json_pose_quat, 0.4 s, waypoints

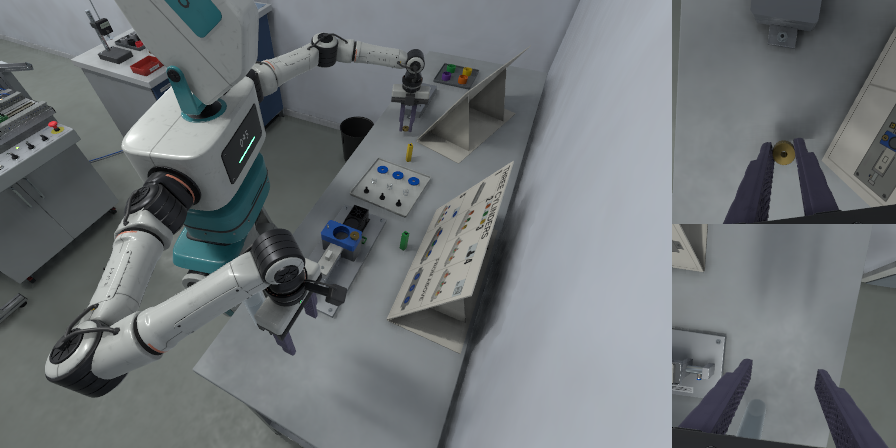R 380 -371 208, 0 0 -100, -26 -97 0, 72. L 513 556 39, 0 0 -100, 100 3 0, 24. Base. Camera 534 -619 872, -17 61 -77, 97 22 -4
{"right": {"position": [0.380, -0.371, 0.208], "rotation": [0.001, -0.991, 0.132, 0.000], "gripper": 0.072}, "left": {"position": [0.513, 0.556, 0.039], "rotation": [0.001, 0.696, 0.718, -0.002], "gripper": 0.024}, "base": [0.000, 0.000, 0.000]}

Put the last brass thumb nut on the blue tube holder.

{"right": {"rotation": [0.002, -0.991, 0.133, 0.000]}, "left": {"position": [0.475, 0.426, 0.083], "rotation": [0.000, 0.746, 0.665, -0.001], "gripper": 0.000}}
